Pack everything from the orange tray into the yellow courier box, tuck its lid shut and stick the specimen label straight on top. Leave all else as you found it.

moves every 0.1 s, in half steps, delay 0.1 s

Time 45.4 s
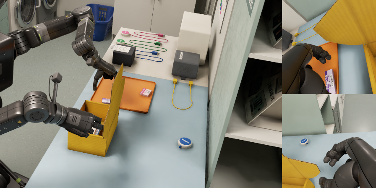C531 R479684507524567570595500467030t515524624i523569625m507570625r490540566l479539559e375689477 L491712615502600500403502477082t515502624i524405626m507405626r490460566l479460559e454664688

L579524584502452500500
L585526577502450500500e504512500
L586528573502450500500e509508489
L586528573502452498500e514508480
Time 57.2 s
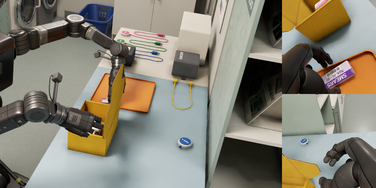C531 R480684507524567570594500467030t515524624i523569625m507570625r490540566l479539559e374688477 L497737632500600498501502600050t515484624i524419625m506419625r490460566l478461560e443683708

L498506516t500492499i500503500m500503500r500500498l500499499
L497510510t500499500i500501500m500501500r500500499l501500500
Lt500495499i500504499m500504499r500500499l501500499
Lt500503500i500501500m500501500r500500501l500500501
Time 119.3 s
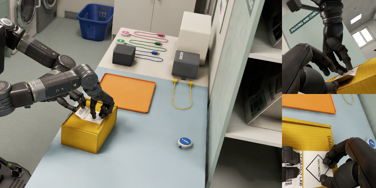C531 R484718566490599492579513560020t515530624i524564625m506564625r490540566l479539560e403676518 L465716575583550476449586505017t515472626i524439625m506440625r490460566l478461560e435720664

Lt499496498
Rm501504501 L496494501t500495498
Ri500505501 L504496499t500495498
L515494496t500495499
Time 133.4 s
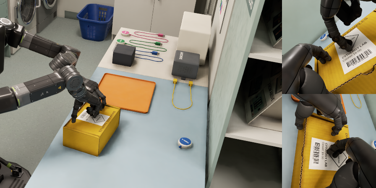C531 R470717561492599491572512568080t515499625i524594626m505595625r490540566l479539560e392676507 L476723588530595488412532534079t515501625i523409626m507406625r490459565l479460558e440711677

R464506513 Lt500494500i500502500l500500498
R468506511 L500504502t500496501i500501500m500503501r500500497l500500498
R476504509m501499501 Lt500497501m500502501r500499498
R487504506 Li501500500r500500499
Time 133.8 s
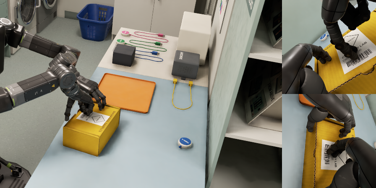C531 R463717563492599491572512568081t515499625i524594626m506595625r490540566l479539560e389676504 L476723588530595488412532534078t515500624i523409625m507406625r490459561l479460556e440711678

R493492503 Lt500498500r500500501l500500501
R496470501m501499501 Li500499500m500501500r500500502
R494444489e496472501 L497492504r500500502l500500502
R489426468m499500500e483466493 L493470507t500498500r500500502
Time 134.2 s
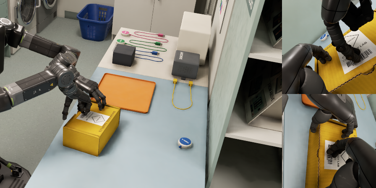C531 R461716564491599491572513568080t515499625i524594626m507594626r490540566l479539560e389676504 L476723588530595488412532534078t515501624i524409625m507407625r490459561l479460556e440711678

R483430441m499500499 L495442521500502498500t500499500l500500502
R476442420 L502422543497504491500t500501500i500497500m499499500r500500502
R473456409 L517422565494506485500t500501500l500500502
R474462405 L529432579489508480500i500498500r500500502
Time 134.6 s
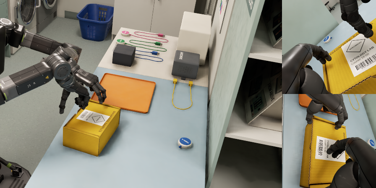C531 R459703553490599491572513568080t515499625i524594626m506594625r490540566l479539560e383671501 L476714591532594488413534536078t515500624i524408625m507407625r490459563l478460558e441707680

R475464407 L536440586489510478500e487490601
R475464411 L538446586489510478500r500501501l501501501e481492602
R478468420 L533450578491510480500e477492590
R481474437 L523462560492508483500e478500569
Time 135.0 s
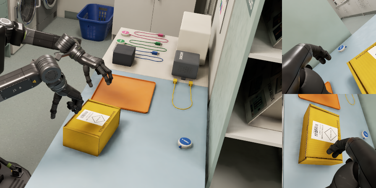C531 R454696535491599491572513568080t515499625i524594626m506594625r490540566l479539560e375671496 L483701607543588479421548538080t515501624i524406625m506406625r490459565l479461559e439705698

R488482460 L514474539494504489500
L507488519
hold
L498498502500500500500
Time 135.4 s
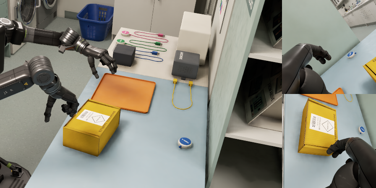C531 R452693525490599491572513568080t515499625i524594626m506594625r490540566l479539560e372671495 L487696615550583474426556538080t515501624i524406625m506406625r491460566l479461560e436705708

L498498502
hold
hold
hold
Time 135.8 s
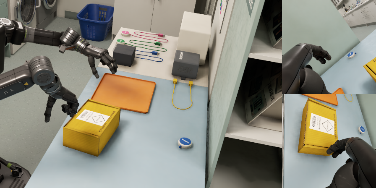C531 R452693525490599491572514568080t515499625i524594626m506594625r490540566l479539560e372671495 L487696615549583474426556538080t515501624i524406625m506406625r491460566l479461560e436705708

hold
R498498502
hold
hold
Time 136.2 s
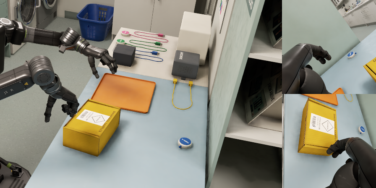C531 R452693525490599491572514568080t515499625i524594626m506594625r490540566l479539560e372671495 L487696615549583474426556538080t515501624i524406625m506406625r491460566l479461560e436705708

hold
hold
hold
hold
hold
L498498502
done
